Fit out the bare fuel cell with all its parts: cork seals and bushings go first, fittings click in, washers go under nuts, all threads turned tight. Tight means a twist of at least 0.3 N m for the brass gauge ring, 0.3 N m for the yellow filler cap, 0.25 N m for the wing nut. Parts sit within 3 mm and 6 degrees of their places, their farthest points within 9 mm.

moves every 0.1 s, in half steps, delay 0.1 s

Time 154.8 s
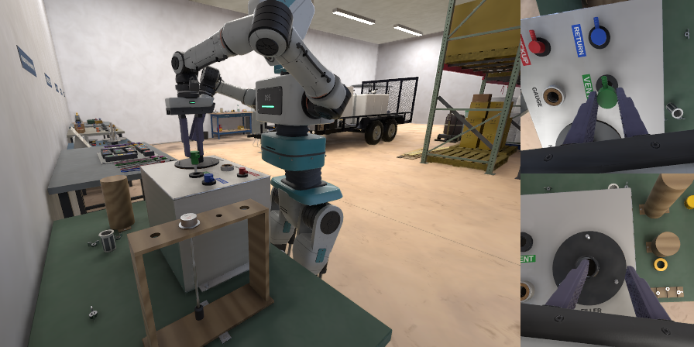C517 R432535492471593477457509590062e437476582 L447541439500600500419500441031e507463394

L500510500
hold
hold
L500500502
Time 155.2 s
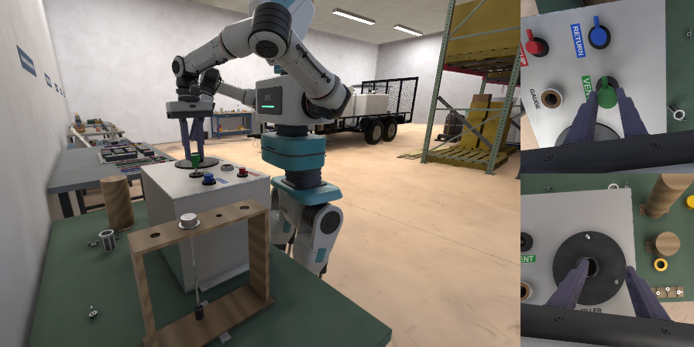C517 R432535492471593477457509590062e437476582 L447543439500600500419500441031e507464394

hold
L500500500
hold
L500508500
L500522500
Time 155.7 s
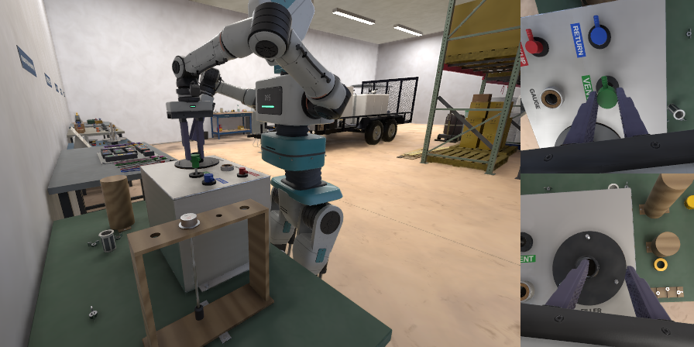C517 R432535492471593477457509590062e437476582 L447543439500600500419500441031e506464394

L500530500
L500530500
L500526500
L500522500
